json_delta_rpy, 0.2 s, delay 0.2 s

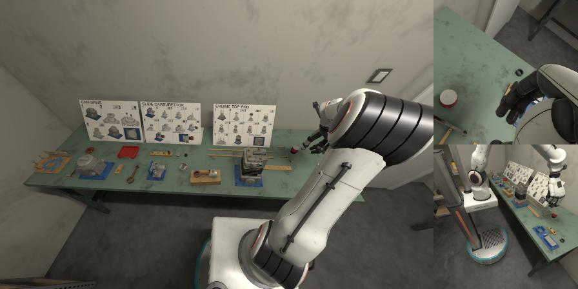R 560 -335 996, 6 29 -96, 2 -96 -29, 38, tips 21 37 177, 34 96 178, 9 96 178, -14 57 94, -30 55 84. Base. Head 3 49. Camera 19 159 1632, 65 4 -76, 5 -100 0

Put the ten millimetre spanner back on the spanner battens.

{"done": true}
